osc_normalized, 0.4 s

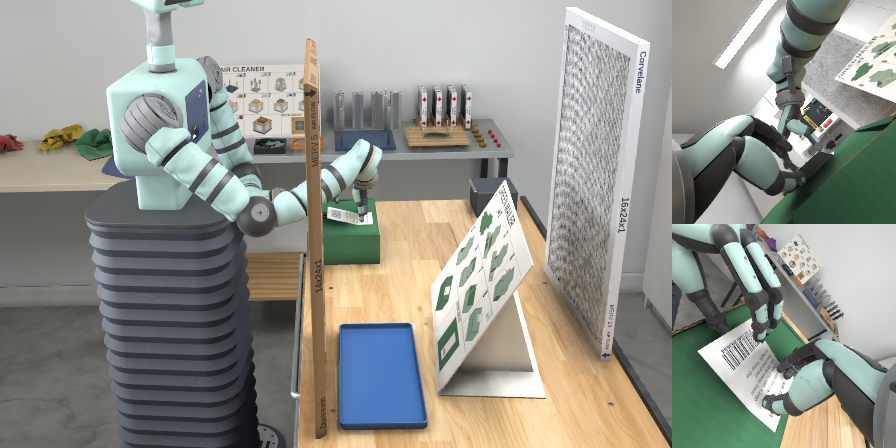R 470 -13 1041, 4 0 -100, -7 100 0, 34, tips 13 16 105, 18 63 105, 3 63 105. L 395 -22 1065, 86 9 -50, -49 -5 -87, 30, tips 13 -15 104, 17 -58 106, 4 -58 105. Base. Camera 607 -1924 1821, -10 92 -39, 100 10 -2

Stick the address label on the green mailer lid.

[0.000, 0.000, 0.000, 0.000, 0.000, 0.000, 0.18, 0.000, 0.000, 0.000, 0.000, 0.000, 0.000, 0.000, 0.000, 0.000, 0.000, 0.000, 0.000, 0.000, 0.000, 0.000, 0.29, 0.000, -0.020, 0.002, 0.000, 0.000, 0.000, 0.000, 0.000, 0.000, 0.000, 0.000, 0.000]
